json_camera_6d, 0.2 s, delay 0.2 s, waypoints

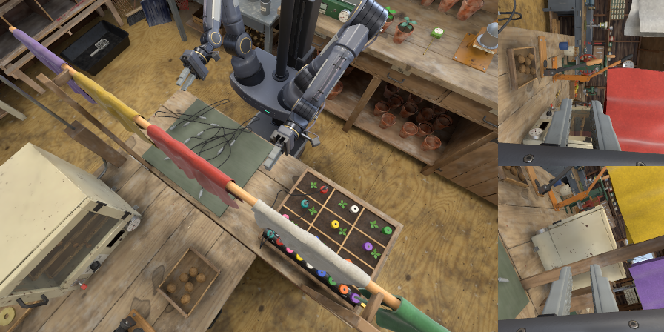R -255 -308 888, -47 87 -18, -37 -38 -85, 20. L 62 -3 743, -56 81 -17, -19 -32 -93, 20. Base. Camera 1018, -5 -38 -92
{"right": {"position": [-0.255, -0.308, 0.888], "rotation": [0.805, 0.328, -0.494, -0.368, -0.377, -0.850], "gripper": 0.020}, "left": {"position": [0.062, -0.003, 0.743], "rotation": [0.809, 0.483, -0.335, -0.192, -0.321, -0.927], "gripper": 0.020}, "base": [0.000, 0.000, 0.000]}

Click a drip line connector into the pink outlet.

{"right": {"position": [-0.273, -0.296, 0.917], "rotation": [0.844, 0.374, -0.384, -0.302, -0.260, -0.917], "gripper": 0.020}, "left": {"position": [0.034, 0.000, 0.776], "rotation": [0.809, 0.483, -0.335, -0.192, -0.321, -0.927], "gripper": 0.020}, "base": [0.000, 0.000, 0.000]}
